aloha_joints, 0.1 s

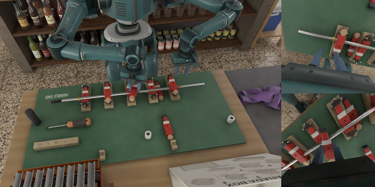R joints 81 27 -88 99 -99 88 -81, 446 -74 906, 1 0 -100, 46 89 1, 29. L joints 83 45 -88 111 -95 90 61, 420 168 928, -1 0 -100, -9 -100 0, 38. Torso joints 391. Base. Camera 1049 -197 1655, -60 15 -79, 24 97 0
[1.453, 0.783, -1.527, 1.940, -1.658, 1.571, 1.062, 0.35, 1.417, 0.478, -1.543, 1.733, -1.722, 1.543, -1.411, 0.27, 0.391, 0.000, 0.000, 0.000]

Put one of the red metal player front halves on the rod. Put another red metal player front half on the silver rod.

[1.453, 0.783, -1.527, 1.940, -1.659, 1.571, 1.062, 0.35, 1.417, 0.542, -1.564, 1.847, -1.720, 1.541, -1.651, 0.00, 0.391, 0.000, 0.000, 0.000]
